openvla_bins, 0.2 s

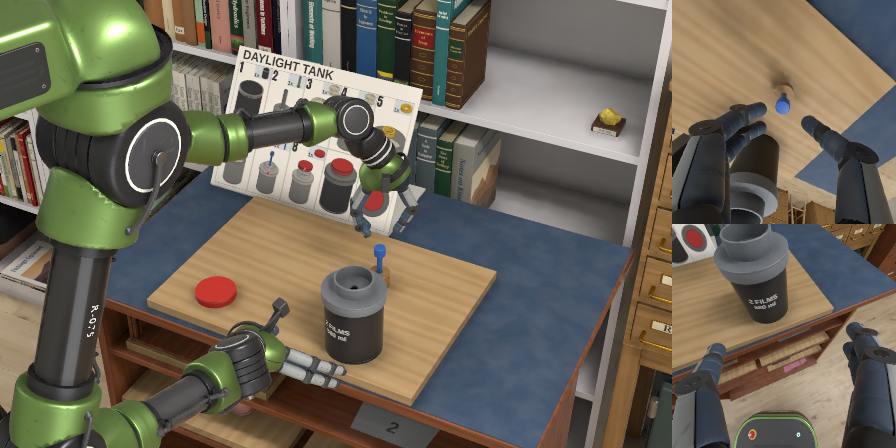R -53 205 1726, 58 17 80, 69 42 -59, 126, tips 0 -75 145, 12 74 146, -12 74 147. L 83 4 1952, -2 81 59, 100 2 0, 38, tips 0 28 146, 12 -27 147, -12 -27 147. Camera 1313, -1 -81 -59

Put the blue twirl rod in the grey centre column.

128 128 128 128 128 128 255 128 128 128 128 128 128 128 128 128 128 129 129 128 128 128 76 128 128 128 128 128 128 128 128 128
